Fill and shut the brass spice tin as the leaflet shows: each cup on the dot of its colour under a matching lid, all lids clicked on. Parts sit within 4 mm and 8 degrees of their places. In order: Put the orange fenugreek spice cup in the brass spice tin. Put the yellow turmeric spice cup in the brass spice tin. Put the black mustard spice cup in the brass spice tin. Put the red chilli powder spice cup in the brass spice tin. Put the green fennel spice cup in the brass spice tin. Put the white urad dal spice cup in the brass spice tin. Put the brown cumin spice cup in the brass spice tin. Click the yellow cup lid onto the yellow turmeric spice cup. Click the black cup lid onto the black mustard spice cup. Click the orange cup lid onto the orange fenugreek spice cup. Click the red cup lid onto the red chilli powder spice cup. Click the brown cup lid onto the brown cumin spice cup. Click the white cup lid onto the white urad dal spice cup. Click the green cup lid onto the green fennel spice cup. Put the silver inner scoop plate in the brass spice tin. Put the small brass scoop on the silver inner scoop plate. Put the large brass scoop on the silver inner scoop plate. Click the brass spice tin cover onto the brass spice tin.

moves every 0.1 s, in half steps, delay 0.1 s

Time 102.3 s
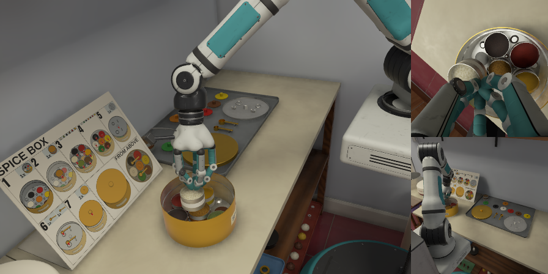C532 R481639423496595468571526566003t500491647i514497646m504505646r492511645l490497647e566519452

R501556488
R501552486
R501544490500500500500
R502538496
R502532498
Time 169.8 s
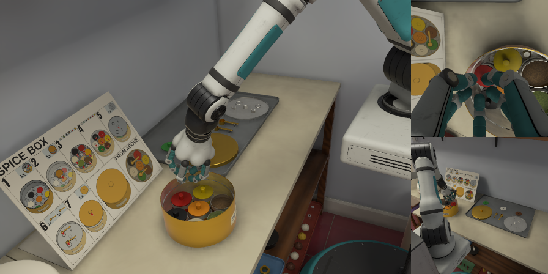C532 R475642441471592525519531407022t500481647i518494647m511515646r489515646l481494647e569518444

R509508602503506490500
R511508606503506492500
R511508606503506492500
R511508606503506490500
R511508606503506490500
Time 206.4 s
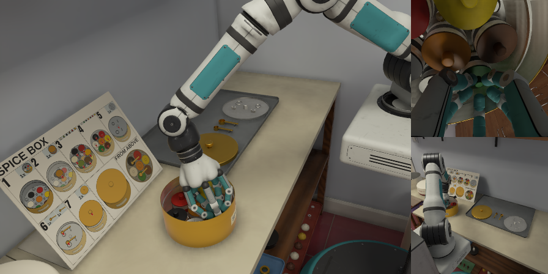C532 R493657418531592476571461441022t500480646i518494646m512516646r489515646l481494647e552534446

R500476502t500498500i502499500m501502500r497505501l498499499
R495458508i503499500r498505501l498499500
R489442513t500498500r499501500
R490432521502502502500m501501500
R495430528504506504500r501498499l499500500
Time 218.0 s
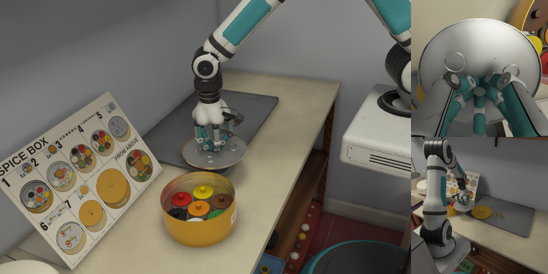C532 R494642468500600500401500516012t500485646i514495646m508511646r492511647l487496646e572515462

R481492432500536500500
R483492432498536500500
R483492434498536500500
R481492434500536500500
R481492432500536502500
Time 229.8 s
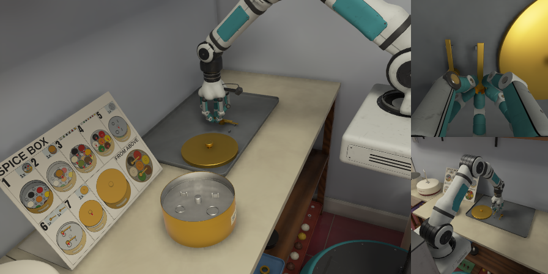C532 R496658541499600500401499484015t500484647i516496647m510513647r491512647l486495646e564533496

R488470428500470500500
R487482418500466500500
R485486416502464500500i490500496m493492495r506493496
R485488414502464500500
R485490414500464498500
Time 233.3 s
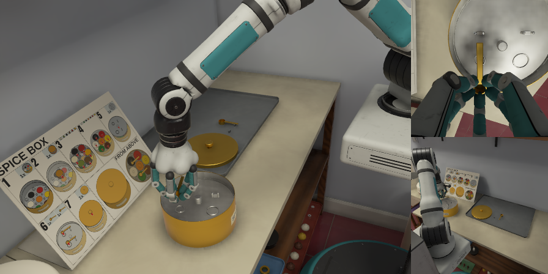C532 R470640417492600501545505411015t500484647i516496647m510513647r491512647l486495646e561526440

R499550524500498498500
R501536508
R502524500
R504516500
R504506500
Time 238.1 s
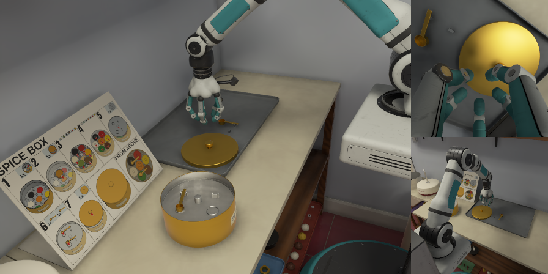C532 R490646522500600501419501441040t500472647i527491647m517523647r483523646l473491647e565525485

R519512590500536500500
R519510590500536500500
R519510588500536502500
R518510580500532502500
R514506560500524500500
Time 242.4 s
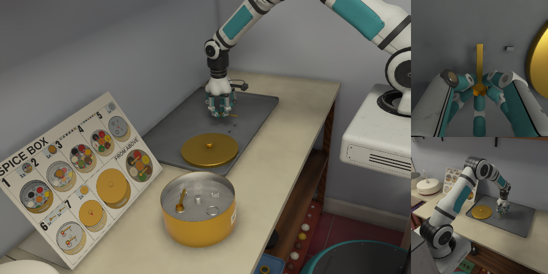C532 R502660553499600500401499485021t500482647i518495647m511515647r489516646l483494647e566535502

R495460431498472500500
R491478413498466500500
R490486406498464500500
R492488407496464500500
R492488407496464500500
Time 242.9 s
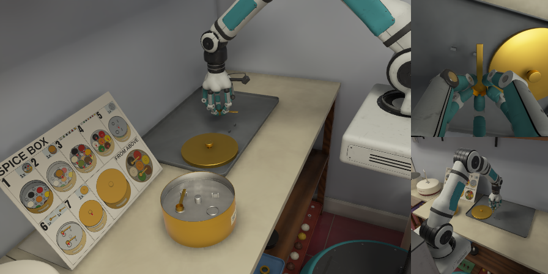C532 R500650534499600499408499460021t500482647i517495647m511515647r489516646l483494647e569525491

R492488407496464502500
R492488405496464502500
R494488407498464500500
R494488407498464500500
R492488407496464500500
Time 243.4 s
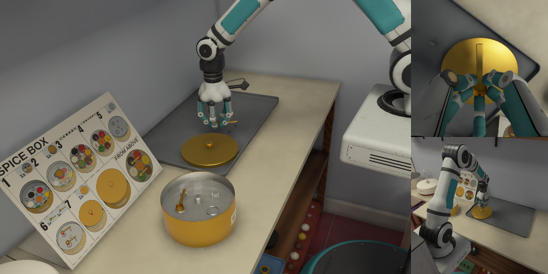C532 R497647507500600497427498431021t500482647i517495647m511515647r489516646l483494647e570519479

R492488407496464500500
R492490407496464500500
R492488407496464498500
R492488407496464498500m495492496l511503495
R492488407498464500500
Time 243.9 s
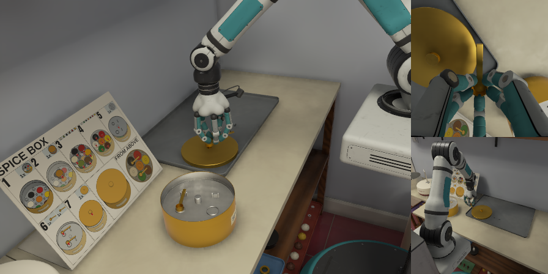C532 R495644481503600495455497411021t500482647i517495647m511515647r489516646l483494647e570517468

R494488407498464500500
R494488407496464500500
R492488407496464498500
R492488407498464498500
R492488407498464498500
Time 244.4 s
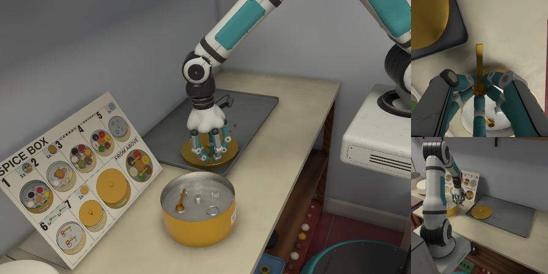C532 R492641455506600495488495401021t500482647i518495647m511515647r489516646l483494647e569517458

R492490407496464498500
R492488407496464500500
R492488407498464500500
R492488409498464498500
R493490413498466498500
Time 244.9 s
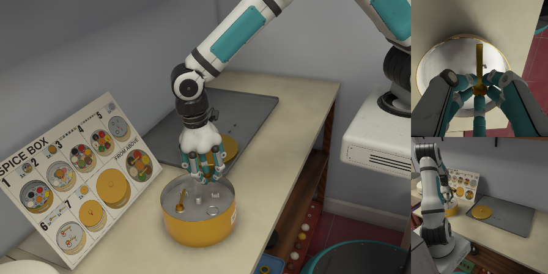C532 R489639429510599496523494403021t500482647i518495647m511515647r489516646l483494647e566519447

R495492429498472498500
R497492453498482500500
R501494476498490500500
R501496492
hold
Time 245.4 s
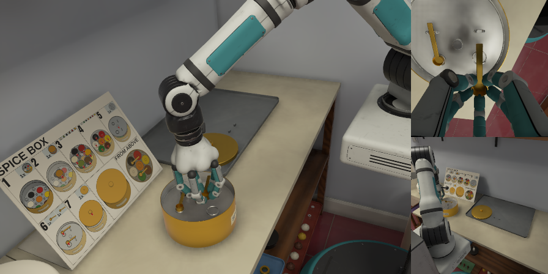C532 R487637412512599498543493410021t500482647i518495647m511515647r489516646l483494647e564523440

R502498500
hold
R506504505
R509514513500502502500
R514532522
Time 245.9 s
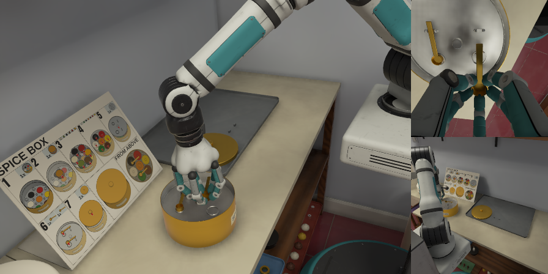C532 R488638412512599498544493411021t500482647i518495647m511515647r489516646l483494647e564523440

R521550530502502502500
R519554528
R510542515
R504530504
R504520500
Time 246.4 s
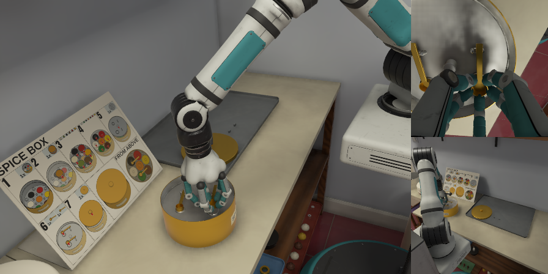C532 R491651418511599498543494410021t500482647i518495647m511515647r489516646l483494647e562525441

R504512500
R502504500
R500502500t500503499i495501498m497496498r503497498l505501498
Rt500499500i499500500m499500500r499500500l499500500
Ri500500499m500501500r499500500
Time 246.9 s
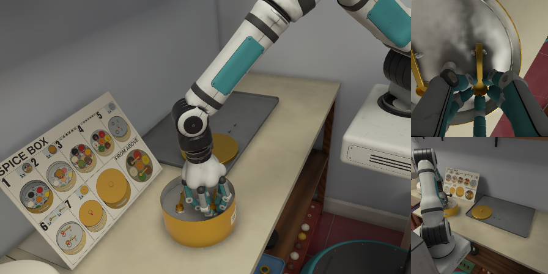C532 R490653418511599498543494410022t500482647i519494648m512515648r489516646l484495647e560526441

Rt500499500i500500499r499501500l498499501
Rt500499500i500500499m500500499r499501500l497499501
Rt500498500m500501499
Rt500496500i503498499m501503499r497503500l493498501
Rt500497500m501503499r498502500l492497502
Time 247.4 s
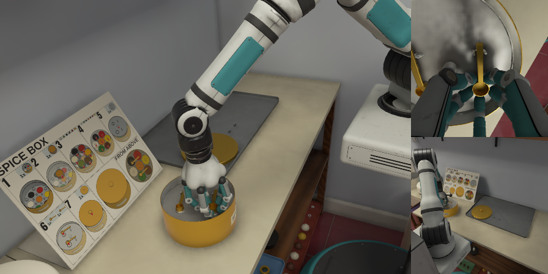C532 R490653418511599498543494410026t500479647i521494648m514517647r488517647l484495646e560526441

Rm501503500l492497502
Ri501500500m502504500l498499500
hold
R504498500m502504501
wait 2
R502488500t500501500i498500500m499500501r501499500l502501499
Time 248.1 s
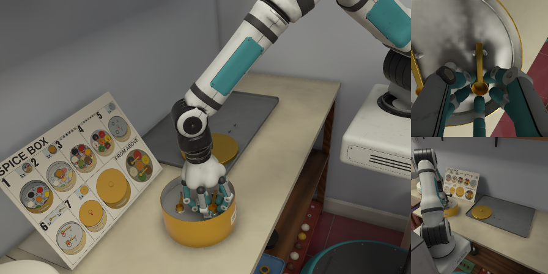C532 R490653418511599498543494410031t500477647i523493647m514519646r486519647l477492647e560526441

R502472500t500503498i495501498m498498499r503497498l505502497
R502454500t500507497i491503496m495493496r505493496l510503495
R502446502500502502500t500501500i499500500m499499500r500500501l501500500
R495452508500510502500t500498501
R489464513502518504500r498503502
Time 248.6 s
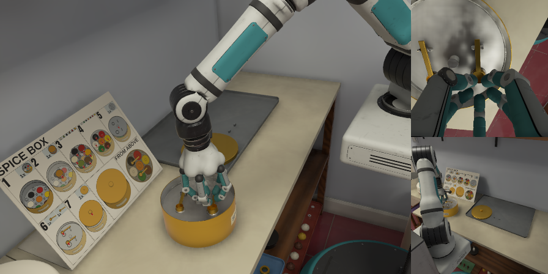C532 R490644418510599498542494409023t500481645i518494645m512516645r489515645l483494645e564523442

R480480516503526506500t500498501
R476492518503532508500
R474498519503536508500
R476498520503534508500
R480498518503528506500
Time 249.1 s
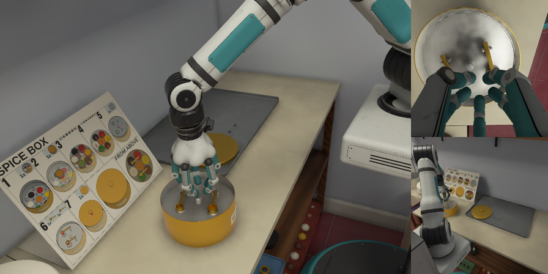C532 R483640423503600499515498401028t500478647i520493646m513518646r487517646l480493646e565521444

R486498515503522506500
R493498507502512504500
hold
hold
R504498500500500500500
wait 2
R509494495498490498500t500499500i501500500r499501500l499500500
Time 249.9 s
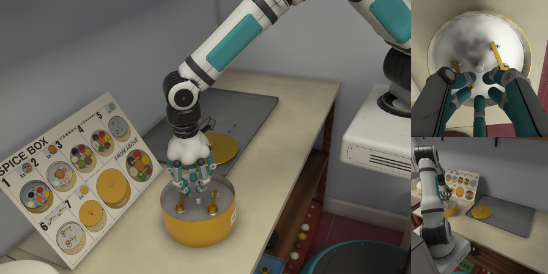C532 R480640425500600500501500400028t500478647i520493646m513518646r487517646l480493646e564522445

R515490490496480496500
R520488484497472494500
R524486482497466492500
R524484482497464492500
R524486482497466492500
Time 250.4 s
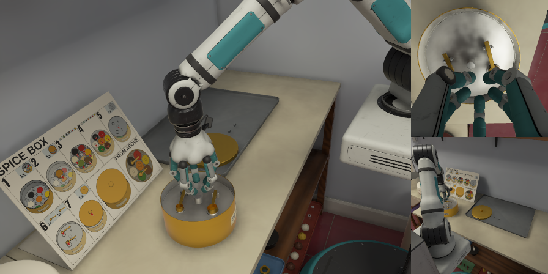C532 R484638422505600498522497402029t500477647i521493646m513518646r487518646l479493646e565521444

R522488484497470492500
R518490486497476494500
R509492493498486496500
R504496498
hold
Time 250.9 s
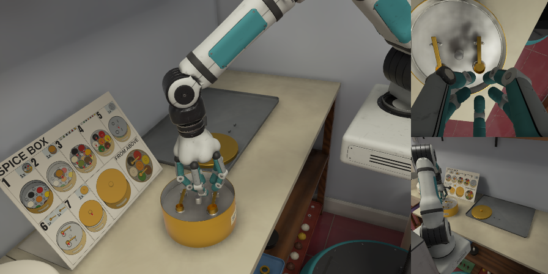C532 R488636418512599498545493411029t500477647i521493646m513518646r487518646l479493646e566521443

R504498500
R504498500
R504508500
R506520501
R508538501
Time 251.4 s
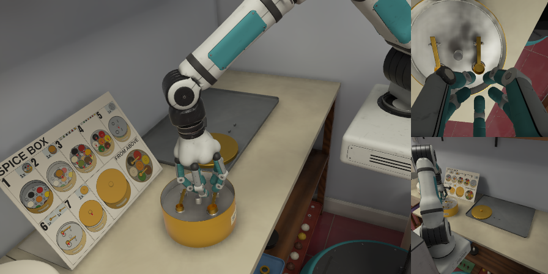C532 R489637418512599498545493411029t500477647i521493646m513518646r487518646l479493646e565521442

R508552499
R508552499
R508540501
R508528501
R504518500
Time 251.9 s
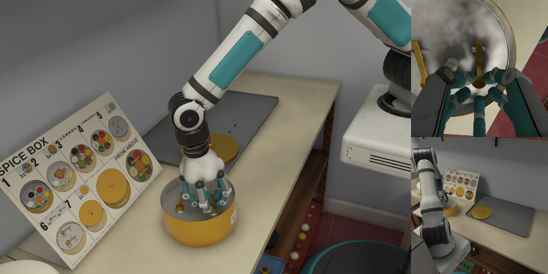C532 R490650418512599498545493411029t500477647i521493646m513518646r487518646l479493646e561525441

R504514500
R504510500
R504504500
R502500500
Rt500502500i499500500m499499500r501499500l501500500
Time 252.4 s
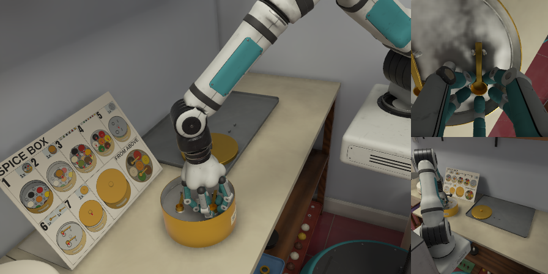C532 R491653418512599498545493411029t500477647i521493646m513518646r487518646l479493646e560527441

Rt500501500
Rt500504498i495501498m497496498r503496498l504502498
Ri495502498m497496498l504502498
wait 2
Ri498500499m499498499
Rt500501500i499500500m500499500r500499500l501500500
Rt500499500i501500500m500501500r500501500l499500500
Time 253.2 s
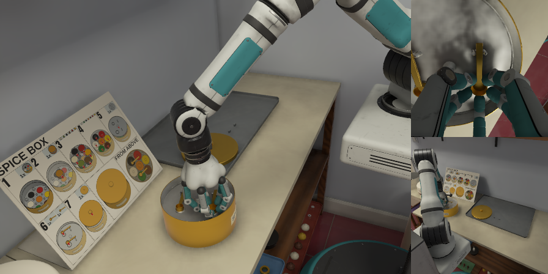C532 R491653418512599498545493411023t500480645i518494646m511515646r488516645l481494645e560527441

hold
hold
hold
R500498502500500502500m500499500r500499500l501500500
R502498502501500506500i499500500
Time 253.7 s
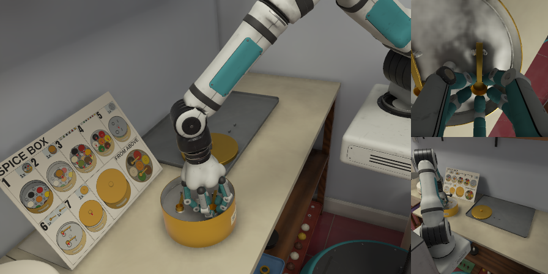C532 R491653418512599498545493411025t500479645i520494646m511516646r488517645l480494645e560527441

R504498500501500508500t500499500i501499500m501501500r499501500l499499500
R504498498501500506500
hold
Ri501500500m502502500r499501500l499500500
Ri501500500
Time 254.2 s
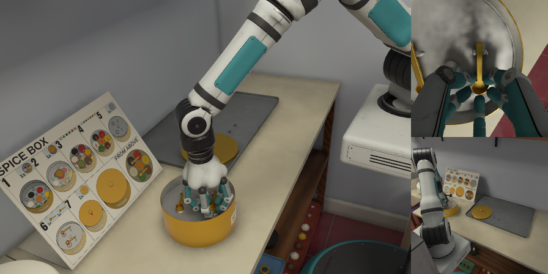C532 R490653418508600499545495411026t500478645i520493646m512516645r487517645l479493645e561525440

Rm502503501
hold
R504496500
R504486500m502504501
R502472500t500498500i502500500m503505501r499501500l498500500
R500448502t500497500i503499500r498503500l497499500
R498430504t500496501i504499501r498503501l496499501
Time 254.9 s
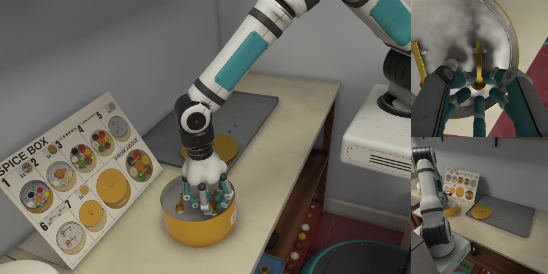C532 R490649418508600499545495411031t500477645i522493646m514520646r487518645l479493645e562524441

R495424512r498503501
R493432525t500498501l498499501
R497458552500500502500
R500484576
R502502595500500502500
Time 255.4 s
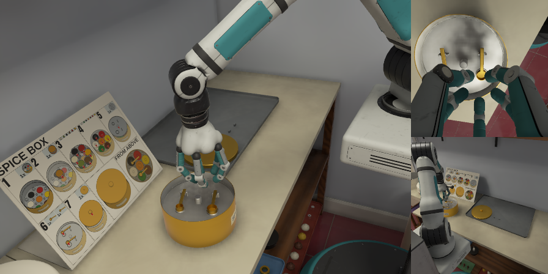C532 R489634426507600499545496411037t500474646i525492647m515521646r484521646l475492646e569518445

R501508603l499500500
R503510607502500502500
R503512607502500504500
R505512605502500504500
R503510605502500504500
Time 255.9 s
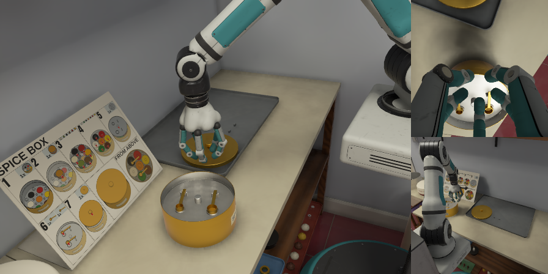C532 R488637455504600499545497411037t500473647i525492647m515521646r484521646l475492646e570516456

R503510605
R503510607502500502500
R503512607502500504500
R505512605502500504500
R504510597
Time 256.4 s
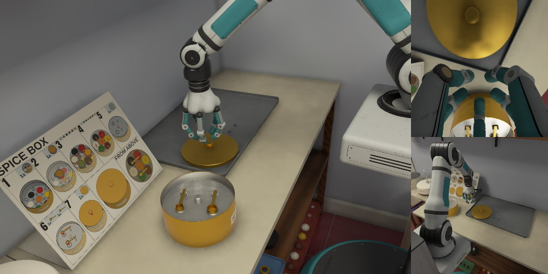C532 R488641484502600499545498411037t500473647i525492647m515521646r484521646l474492646e569518467

R503508587502500502500
R503506563
R502500538502502502500
R502500516
hold
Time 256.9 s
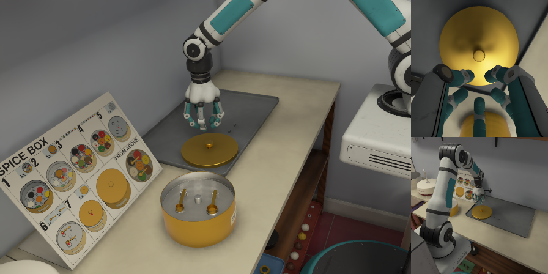C532 R488642502500600499545499410037t500473647i525492647m515521646r484521646l474492646e567520476

hold
hold
R504508504
R503520508
R504540515
R506556521
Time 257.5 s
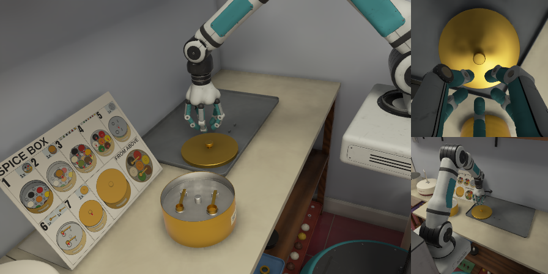C532 R489645503500600500545500410037t500473647i525492647m515521646r484521646l474492646e566522477

R506564521
R506560519
R505548511
R504534504
R502522502
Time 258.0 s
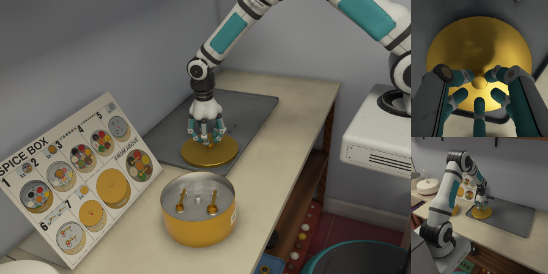C532 R489661508500600499544499410037t500473647i525492647m515521646r484521646l474492646e560529481

R502516500
R502508500
hold
hold
R504498500t500503500i497501500m499498500r502498500l503501500
Rt500505500i495501500m498497500r502497500l504501500
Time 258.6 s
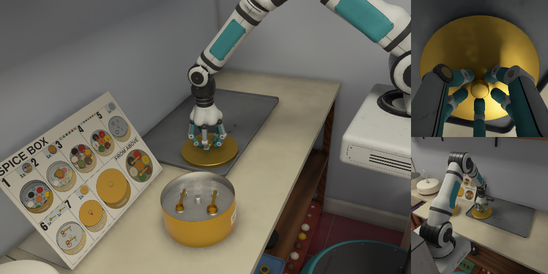C532 R489665508500600500544500410037t500473647i525492647m515521646r484521646l474492646e558531482

Rt500505500l504501500
Rt500505500i495501500m498497500r502497500l504501500
Rt500505500i495502500m498497500r502497500l504501500
Rt500501500i495502500m498497500r503497500l504501500
Rt500499499i500500499m498497500r503496500l505501500
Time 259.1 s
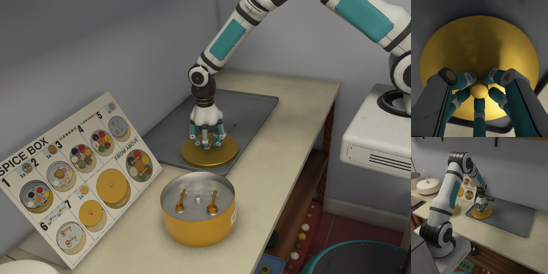C532 R489665508500600500544500410027t500479647i520493647m513518646r487518646l479493647e558531482

Rt500501499i497501499m501500500r500499500l501500500
Rt500508497i490503495m496494497r504494497l508503496
Rt500513495i483506491m492489493r508489493l513505492
R502496500t500513494i482506490m491488492r508489492l514505491
R502488500i483505491r509488492l514504492
R502472500
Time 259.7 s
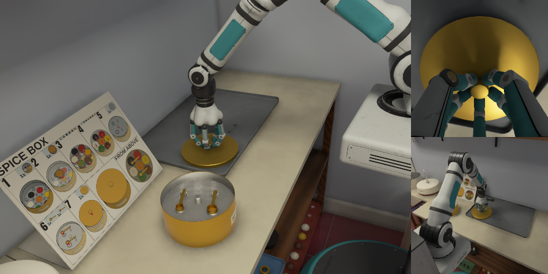C532 R489665508500600500544500410023t500481646i518495647m512516646r488516646l481494646e558531482

R502452500t500512494i482505490m491487491r510487491l516504491
R502432496t500513493i480506488m490485490r511485489l518505490
R501422490t500515492i478506486m488484488r512483488l519505488
R499426470r512484488
R496442443m489484489
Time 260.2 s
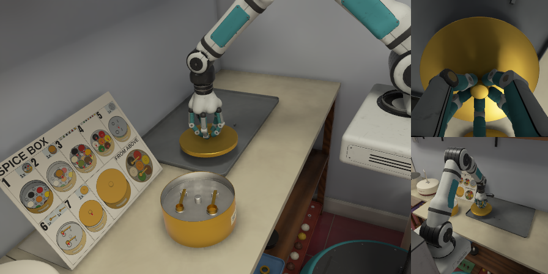C532 R489652507500600500544500410022t500481646i518494647m511516646r488516646l482494646e564524479

R494456421500498500500i478506487
R493464411
R494468407
R494470407
R495472411
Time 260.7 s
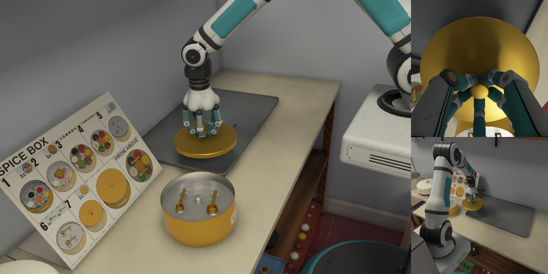C532 R487641486500600500545500411022t500481646i518494647m511516645r488516646l482494646e569518469

R495474419
R497480437
R498484460
R500490480
hold
